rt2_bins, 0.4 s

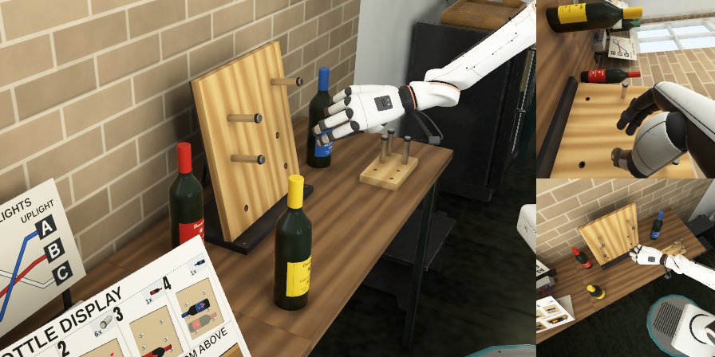R 642 -237 223, 64 -48 -60, 73 62 29, 34, tips 21 39 176, 34 94 178, 9 94 177, -14 57 94, -30 56 84. Base. Camera 930 1244 897, -8 -88 -47, -100 8 2

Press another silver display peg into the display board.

0 79 67 120 175 154 95 192 128 128 128 128 128 128 128 128 128 128 128 128 128 128 128 128 128 128
